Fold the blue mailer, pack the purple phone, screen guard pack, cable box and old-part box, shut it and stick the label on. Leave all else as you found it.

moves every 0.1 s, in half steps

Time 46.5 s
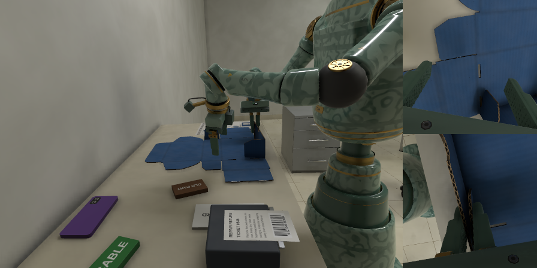C517 R550575484498598479400499508009e592542552 L509565431503594534531466589093e565515368

R501486504492500500500 L460542513505464489500
R501472506485500501500 L464540514505466489504
R502466509481500502500 L479524522502478492500
R503468507481500502500 L493506529
R501480504 L502498535
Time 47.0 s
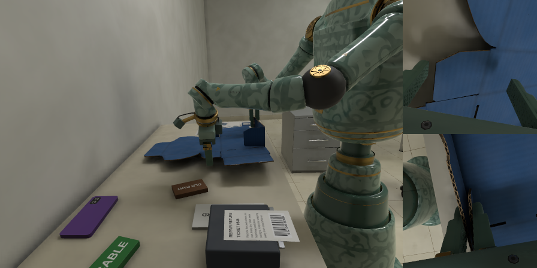C517 R550569485497595469400499508009e595541557 L502573435504593538507462592100e562517378

L505498534
R500508498504500499500 L502498525
R501518494506500499500 L503494521
R500520492508498500500 L504490517
R500520490510496500500 L505490515
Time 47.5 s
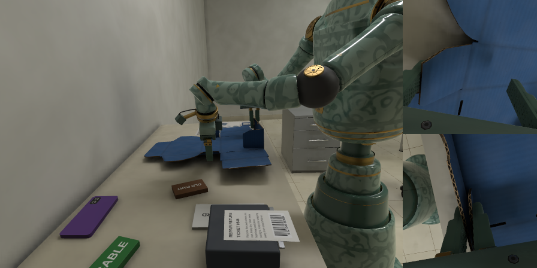C517 R550570485497596471400500509009e594541556 L503572442503593537507463593100e561517381

R500520492511498498500e493506478 L503490515
R501520494511498498500 L502490519
R503512497 L504488536498500502500
L504490554491500502480
L505508561487500501500
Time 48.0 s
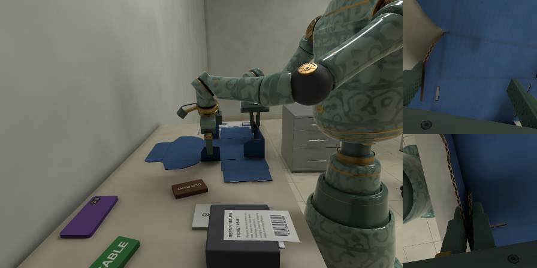C517 R550575484497598479400499509009e592542552 L503569450502594535507465594091e559515386

L506532557487502501475
L505542542489500502500
L504544528491500502494
L503542515
L501532506
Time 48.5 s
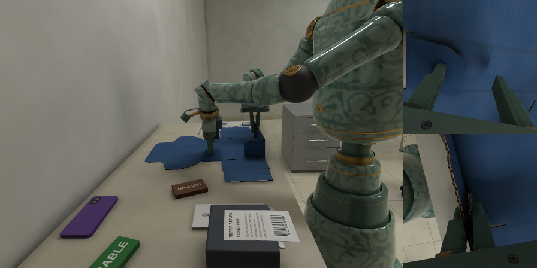C517 R550575484498598479400499508009e592542552 L504579460502597526508474596061e558517399

L502518500
hold
hold
L502488480493498496500
L503464460481496492500
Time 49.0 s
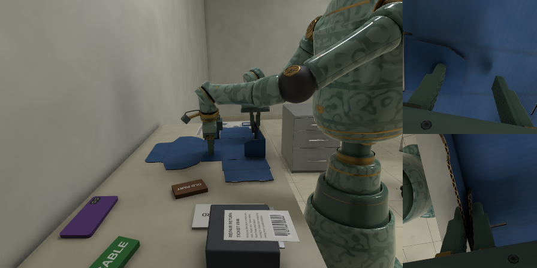C517 R551575484498598479400499508009e592542552 L504580459502597523507477597060e557517400

L498462446478498489497
L493478441477500484492
R500500500 L491498439475502482500
L491510441477504483500
L495510460486502489500
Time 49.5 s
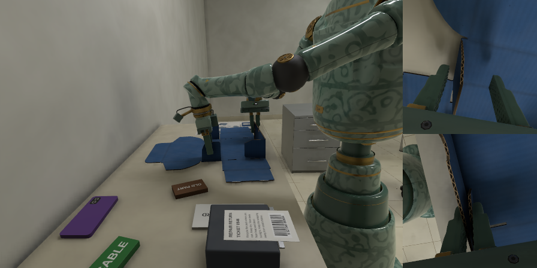C517 R550575484498598479400499508009e592542552 L503576444515599502506497600052e554510404

hold
hold
L500498500498500502460
L500500500498500502460
L502500500500500500460
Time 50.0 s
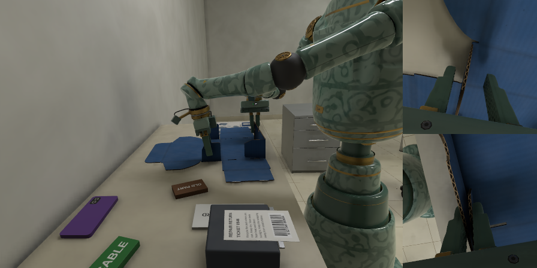C517 R550575484498598479400499508009e592542552 L502577442517599499506500600022e554509406

L502500500500500500478
L500498498500500500500
hold
R500498500500500500500
hold
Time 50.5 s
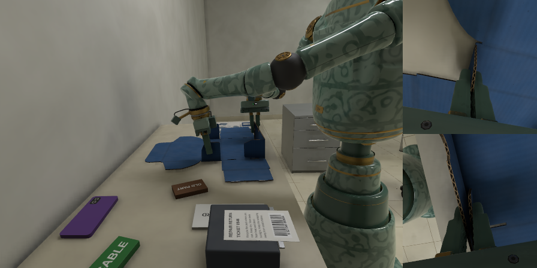C517 R550575484498598479400500508009e592542552 L502577442517599499506500600002e554509406

hold
hold
R503498507500498500500
R503494521500496500523
R505484552
R505474579500500500532 L500500498500500502500
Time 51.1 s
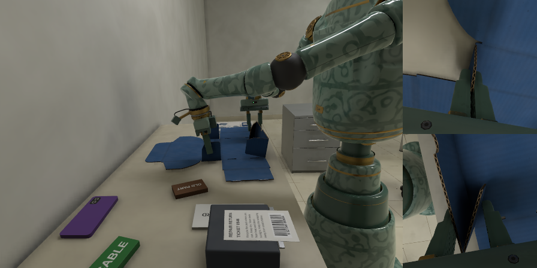C517 R551574487498598479400500507032e593541557 L502577442517599499506499600002e554509406

R496464581500514498500e513468562 L504496499499500512500
R487456565501526494505 L508492500501502525500
R478456542502534490500 L509490496502502529500
R472462524502536490500 L511492498504502530500
R468470513504536491500 L510492500503500531500
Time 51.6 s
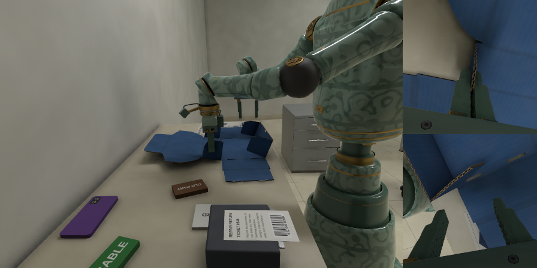C517 R547563504499598480405505530058e592531569 L504575442497600500506500600002e556513391

R468478507507536489500 L510492500501500531500
R465484500507536487500 L511494498501500531500
R462488495509534488497e456478478 L511494498503500531500
R463492492511532488497 L513494499503502531500
R465494490511532486500 L513496499501502531500
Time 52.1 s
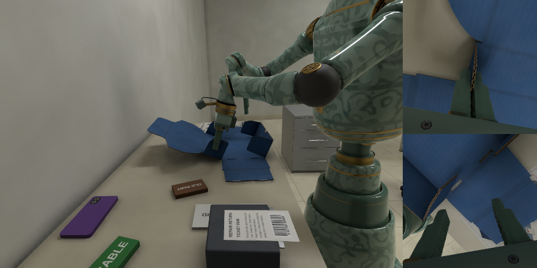C517 R537559504504599487420511559055e580524565 L507573442470595502506500600002e561516379

R463494492511534486500 L513498499501500531500
R463494492509534488500 L511496498501500531500
R463492492509532488500 L513496499501500531500
R463492492511532486500 L513496499502500529500
R463494492511534486500 L508498500502500519500
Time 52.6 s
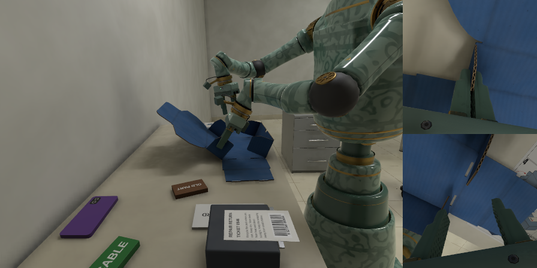C517 R528558503513599494441513580055e569515557 L510572442448585503506500600002e567521373

R465494490511534488497 L502500498500500508500
R465494490511532488500e470478458 L498502500
R465492490511532488500e472478453
R465494490511532488500
R465496490511534488500
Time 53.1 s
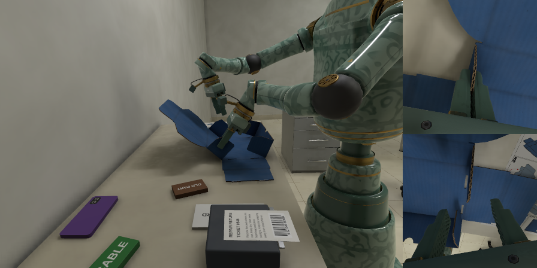C517 R518556500525597498471509595052e560508545 L511572442443582504506500600002e568521372

R471504491511534488500
R481514492509532488497
R497538493509530488500
R513556497510526490500
R523564499507516495500
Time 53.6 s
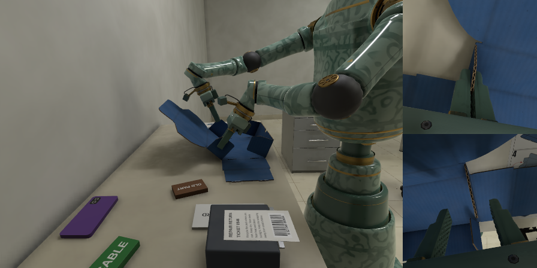C517 R513561498536593498501502600049e557506533 L511572442443582504506500600002e568521372

R523558499502506498500
R515536499
hold
hold
R502498500500500500460
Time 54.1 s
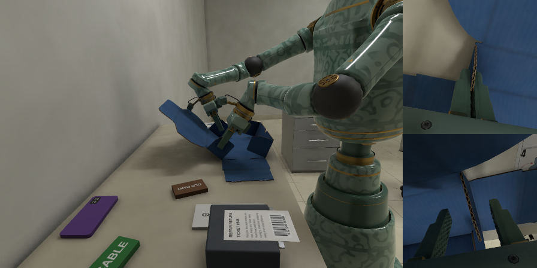C517 R517571498537593498506499600049e559511533 L511572442443582504506500600002e568521372

R502498500500500500460
R500500500500500500472
hold
hold
hold
